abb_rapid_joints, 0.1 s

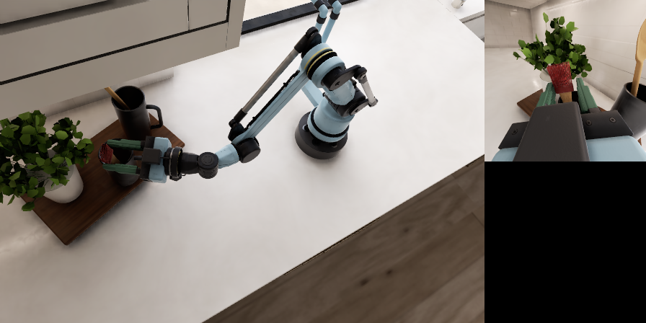R joints -3 41 144 -85 37 71, 591 -98 187, 83 -55 -5, -52 -81 27, 43. Camera 570 300 848, -32 -35 -88, -87 48 12
MoveAbsJ [-2.8,41.1,143.5,-85.4,36.5,70.7], vmax, fine, tool0;
g_MoveTo 43.2;

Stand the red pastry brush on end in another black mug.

MoveAbsJ [-2.9,41.1,143.5,-85.3,36.5,70.7], vmax, fine, tool0;
g_MoveTo 66.3;
